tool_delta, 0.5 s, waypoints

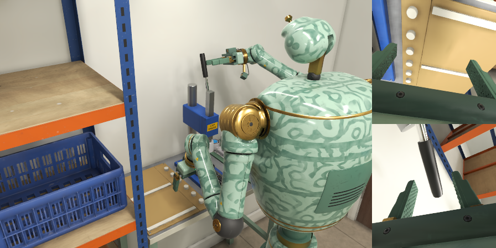R 107 444 1396, -94 7 -34, 31 -28 -91, 55. L 6 823 1073, -15 96 24, -83 2 -56, 110. Base. Camera 930, 0 47 88, 100 0 0

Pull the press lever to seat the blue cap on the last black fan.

R500499500 L501507500499500500501 B500500500
